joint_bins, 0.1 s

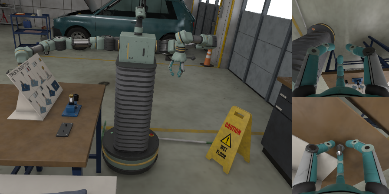R joints 87 81 -100 46 -104 90 -69, 362 -755 18, 11 1 -99, -99 -9 -11, 33, tips 0 -24 147, 21 12 146, -21 12 146. L joints 119 54 -98 114 -110 120 46, 417 270 225, 0 1 -100, 90 45 0, 33, tips 0 24 146, 21 -12 147, -22 -13 147. Torso joints 343. Base. Camera 1850 2 711, -90 5 -42, 2 100 8

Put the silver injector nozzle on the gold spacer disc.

126 127 128 127 130 127 128 60 128 128 128 128 128 128 128 128 128 128 128 128 128 128 128 128 61 128 128 128 128 128 128 128 128 128 128 128 128 128
